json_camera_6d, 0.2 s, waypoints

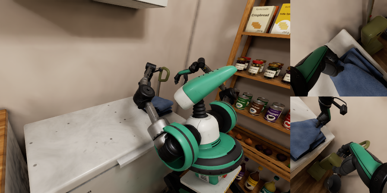R 275 -100 1127, -12 87 47, -80 -37 47, 46, tips 14 16 124, 21 77 126, 4 78 126, -12 78 122, -27 80 109. L 15 -29 1136, 11 98 17, 56 8 -82, 4, tips 17 -29 125, 21 -49 125, 5 -46 126, -13 -47 122, -27 -49 109. Base. Camera 1420, 8 -90 -44
{"right": {"position": [0.275, -0.100, 1.127], "rotation": [-0.582, 0.322, -0.746, -0.803, -0.369, 0.468], "gripper": 0.046, "thumb": [0.014, 0.016, 0.124], "index": [0.021, 0.077, 0.126], "middle": [0.004, 0.078, 0.126], "ring": [-0.012, 0.078, 0.122], "little": [-0.027, 0.080, 0.109]}, "left": {"position": [0.015, -0.029, 1.136], "rotation": [0.819, -0.185, 0.543, 0.563, 0.077, -0.823], "gripper": 0.004, "thumb": [0.017, -0.029, 0.125], "index": [0.021, -0.049, 0.125], "middle": [0.005, -0.046, 0.126], "ring": [-0.013, -0.047, 0.122], "little": [-0.027, -0.049, 0.109]}, "base": [0.000, 0.000, 0.000]}

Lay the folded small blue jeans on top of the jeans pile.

{"right": {"position": [0.275, -0.100, 1.126], "rotation": [-0.583, 0.325, -0.745, -0.804, -0.368, 0.468], "gripper": 0.045, "thumb": [0.015, 0.016, 0.124], "index": [0.021, 0.077, 0.126], "middle": [0.004, 0.077, 0.126], "ring": [-0.012, 0.077, 0.122], "little": [-0.027, 0.080, 0.109]}, "left": {"position": [0.004, -0.008, 1.156], "rotation": [0.773, -0.219, 0.595, 0.616, 0.037, -0.787], "gripper": 0.000, "thumb": [0.018, -0.052, 0.117], "index": [0.020, -0.036, 0.120], "middle": [0.005, -0.041, 0.122], "ring": [-0.013, -0.048, 0.121], "little": [-0.027, -0.049, 0.109]}, "base": [0.000, 0.000, 0.000]}
